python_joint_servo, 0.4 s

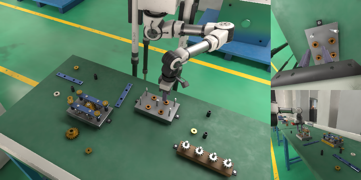R joints -91 99 83 129 79 90 60, 572 157 86, 1 0 -100, 99 -16 1, 37. Torso joints 622. Base. Camera 1297 241 887, -65 -22 -73, -31 95 -1
arm.servo_j([-1.587, 1.720, 1.440, 2.256, 1.379, 1.572, 1.053])
arm.gripper.move(0.037)
torso.move(0.622)
base.move(0.000, 0.000, 0.000)

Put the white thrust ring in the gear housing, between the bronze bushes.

arm.servo_j([-1.447, 1.786, 1.367, 2.267, 1.281, 1.583, 0.889])
arm.gripper.move(0.050)
